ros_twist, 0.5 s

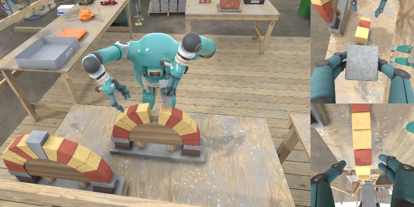R 620 -75 1146, -1 48 -88, -100 -1 1, 77, tips 0 -48 145, 12 47 147, -12 46 147. L 600 127 1233, 6 -40 -91, -99 -15 0, 51, tips 0 34 145, 12 -34 146, -12 -34 146. Base. Camera 1307 199 1795, -72 -13 -68, -14 99 -4

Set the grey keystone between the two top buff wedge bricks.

right_twist: {linear: {x: 0.000, y: 0.000, z: 0.000}, angular: {x: 0.00, y: 0.00, z: 0.00}}
right_gripper: {position: 0.078}
right_thumb: {thumb_x: 0.000, thumb_y: 0.000, thumb_z: 0.000}
right_index: {index_x: 0.000, index_y: 0.000, index_z: 0.000}
right_middle: {middle_x: 0.000, middle_y: 0.000, middle_z: 0.000}
left_twist: {linear: {x: 0.032, y: -0.102, z: -0.071}, angular: {x: -0.05, y: 0.00, z: -0.23}}
left_gripper: {position: 0.036}
left_thumb: {thumb_x: 0.000, thumb_y: 0.000, thumb_z: 0.000}
left_index: {index_x: 0.000, index_y: 0.000, index_z: 0.000}
left_middle: {middle_x: 0.000, middle_y: 0.000, middle_z: 0.000}
cmd_vel: {linear: {x: 0.000, y: 0.000}, angular: {z: 0.000}}
